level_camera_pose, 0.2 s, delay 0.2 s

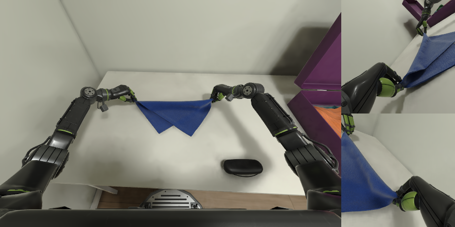R 241 530 511, -21 97 12, -46 -21 86, 0, tips 15 41 125, 21 52 126, 2 47 125, -13 47 122, -27 49 109. L -214 534 515, 37 89 26, -70 46 -54, 0, tips 17 -41 125, 22 -56 127, 4 -42 123, -12 -47 122, -28 -49 109. Base. Head 0 52. Camera 585, 0 79 61, 100 0 0
R560633378479597512454479586000t500500500i500500500m500500500r500500500l500500500 L446633379537589526430546446000t500500500i500500500m500500500r500500500l500500500 B500500500 E500500

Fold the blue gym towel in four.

R560634381479597512454479586000t505540477i497475487m503491495 L446635382537589526429545446000t504460477i497527487m501506496r500499500 E499500
